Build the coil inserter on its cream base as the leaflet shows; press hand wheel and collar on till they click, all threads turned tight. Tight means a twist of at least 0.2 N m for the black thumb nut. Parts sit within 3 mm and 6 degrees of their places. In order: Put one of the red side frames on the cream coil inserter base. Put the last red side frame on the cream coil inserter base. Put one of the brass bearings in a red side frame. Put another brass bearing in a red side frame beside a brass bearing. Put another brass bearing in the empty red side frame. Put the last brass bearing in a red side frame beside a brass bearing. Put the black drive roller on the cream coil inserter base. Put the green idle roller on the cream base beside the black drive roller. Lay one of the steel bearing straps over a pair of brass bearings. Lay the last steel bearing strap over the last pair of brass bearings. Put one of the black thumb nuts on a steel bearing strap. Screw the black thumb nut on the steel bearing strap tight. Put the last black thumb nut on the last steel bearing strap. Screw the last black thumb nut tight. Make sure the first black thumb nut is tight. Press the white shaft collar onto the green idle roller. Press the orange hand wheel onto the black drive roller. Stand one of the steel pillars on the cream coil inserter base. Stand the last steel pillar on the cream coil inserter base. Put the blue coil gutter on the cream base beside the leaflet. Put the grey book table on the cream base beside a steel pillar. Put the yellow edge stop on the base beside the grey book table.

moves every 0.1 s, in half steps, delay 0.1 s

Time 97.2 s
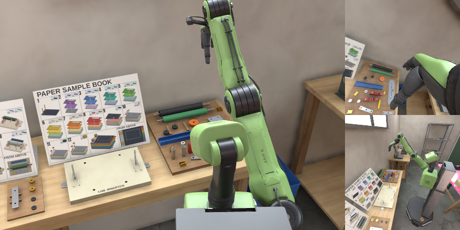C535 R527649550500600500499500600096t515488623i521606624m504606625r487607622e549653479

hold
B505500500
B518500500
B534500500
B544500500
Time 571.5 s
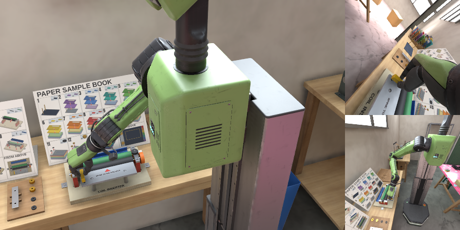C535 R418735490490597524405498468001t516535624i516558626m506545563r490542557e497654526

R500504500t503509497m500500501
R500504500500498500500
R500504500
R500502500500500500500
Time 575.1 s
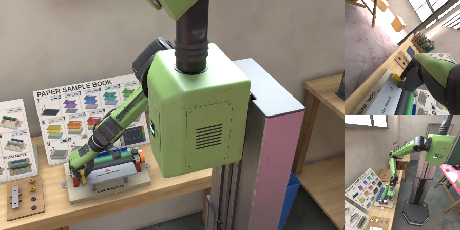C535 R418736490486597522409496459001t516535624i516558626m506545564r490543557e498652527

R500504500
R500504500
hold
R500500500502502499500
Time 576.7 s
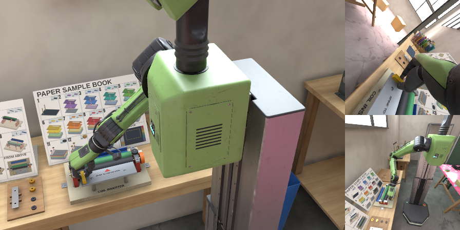C535 R418737490486596522408496460005t515533624i516561626m506545563r490543556e498654527

Rt500497500i499504499m500499503r500499505
Rt500499500m500499507r500499505
Ri499500500m500501505r500499505
R500498500i500499500m500500503r500499505
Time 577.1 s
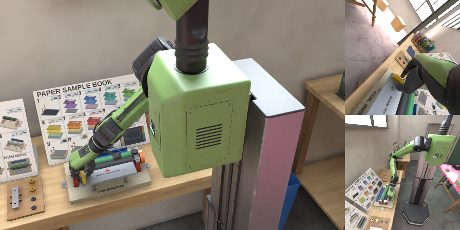C535 R418737490486596522408496460010t515529624i515565625m506543568r490542561e498654527

R500486500m500500502r500499504
R499470498501500497500m500500502
R502450495502500495500m500500502
R505436487503500492500m500500502
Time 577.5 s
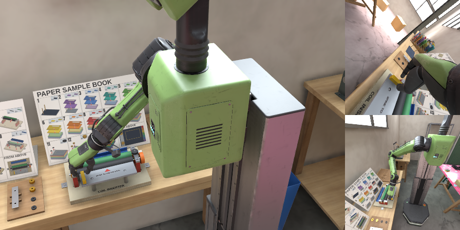C535 R418733490488597523408498460010t515529624i515565625m507544571r490540566e496650529

R508428474503502492500m500500502
R511428464504502494500m500500502
R511436464505502496500
R511450472504502498500
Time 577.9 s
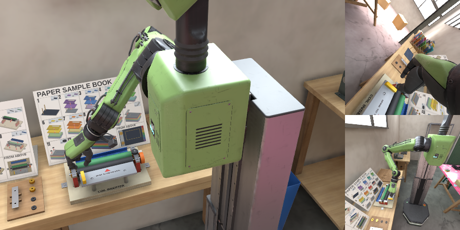C535 R420719484493597525408503461010t515529624i515565625m507543573r490540566e482634535

R506472486
hold
hold
R500500500500500500500
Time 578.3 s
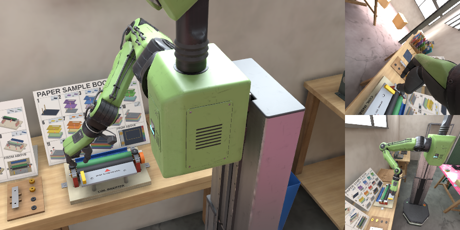C535 R421714482493596526408504462010t515529624i515565625m507543574r490540566e474627536

hold
hold
hold
hold
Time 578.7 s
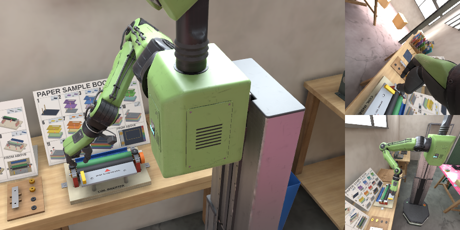C535 R421714482493596526408504462010t515529624i515565625m507543574r490540566e474627536

hold
hold
hold
hold
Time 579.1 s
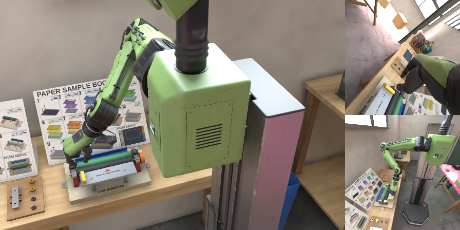C535 R421714482493596526408504462010t515529624i515565625m507543574r490540566e474627536

done
